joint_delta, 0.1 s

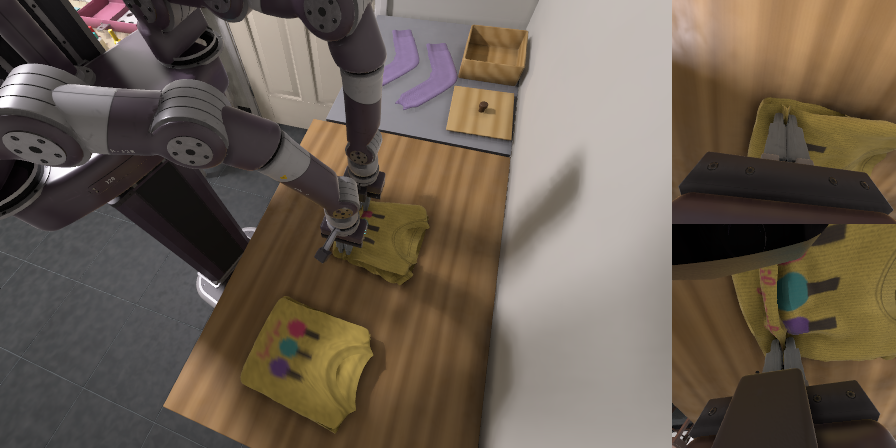R joints -39 92 -1 55 1 34 -66, 446 127 22, 0 0 -100, 97 26 0, 7. L joints 11 79 1 99 3 1 -88, 417 258 24, 1 0 -100, 96 27 1, 5. Torso joints 871. Base. Camera 647 -128 728, -32 37 -87, 83 56 -7

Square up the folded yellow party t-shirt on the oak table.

R499499502502500498501534 L501500503500508498496515 B500500500
